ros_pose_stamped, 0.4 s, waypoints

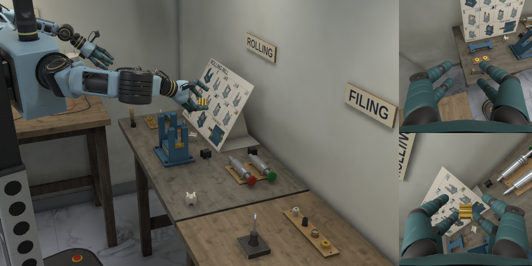R 559 -275 1057, 88 -7 -47, -42 -56 -71, 57, tips 19 -37 131, 19 36 131, -19 19 130, -19 -19 130. L 462 309 1069, 67 -37 -65, -49 -87 0, 47, tips 19 32 131, 19 -31 131, -19 -31 131, -19 31 131. Base. Camera -363 -1548 1681, 52 73 -44, 81 -58 0
right_pose: {position: {x: 0.5588, y: -0.2746, z: 1.0574}, orientation: {x: -0.747, y: 0.419, z: -0.470, w: 0.214}}
right_gripper: {position: 0.0570}
right_thumb: {thumb_x: 0.0186, thumb_y: -0.0367, thumb_z: 0.1313}
right_index: {index_x: 0.0186, index_y: 0.0364, index_z: 0.1311}
right_middle: {middle_x: -0.0186, middle_y: 0.0189, middle_z: 0.1301}
right_ring: {ring_x: -0.0186, ring_y: -0.0186, ring_z: 0.1300}
left_pose: {position: {x: 0.4620, y: 0.3090, z: 1.0691}, orientation: {x: 0.877, y: -0.231, z: 0.407, w: 0.106}}
left_gripper: {position: 0.0468}
left_thumb: {thumb_x: 0.0186, thumb_y: 0.0316, thumb_z: 0.1313}
left_index: {index_x: 0.0186, index_y: -0.0314, index_z: 0.1314}
left_middle: {middle_x: -0.0186, middle_y: -0.0311, middle_z: 0.1311}
left_ring: {ring_x: -0.0186, ring_y: 0.0308, ring_z: 0.1311}
base: {forward: 0.0000, left: 0.0000, turn_left: 0.000}

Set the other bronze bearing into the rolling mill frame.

right_pose: {position: {x: 0.5607, y: -0.2443, z: 1.0676}, orientation: {x: -0.832, y: 0.193, z: -0.520, w: 0.012}}
right_gripper: {position: 0.0573}
right_thumb: {thumb_x: 0.0186, thumb_y: -0.0369, thumb_z: 0.1313}
right_index: {index_x: 0.0186, index_y: 0.0368, index_z: 0.1311}
right_middle: {middle_x: -0.0186, middle_y: -0.0017, middle_z: 0.1213}
right_ring: {ring_x: -0.0186, ring_y: 0.0018, ring_z: 0.1213}
left_pose: {position: {x: 0.4620, y: 0.3091, z: 1.0690}, orientation: {x: 0.877, y: -0.231, z: 0.407, w: 0.106}}
left_gripper: {position: 0.0467}
left_thumb: {thumb_x: 0.0186, thumb_y: 0.0321, thumb_z: 0.1313}
left_index: {index_x: 0.0186, index_y: -0.0317, index_z: 0.1313}
left_middle: {middle_x: -0.0186, middle_y: -0.0315, middle_z: 0.1308}
left_ring: {ring_x: -0.0186, ring_y: 0.0319, ring_z: 0.1308}
base: {forward: 0.0000, left: 0.0001, turn_left: 0.000}
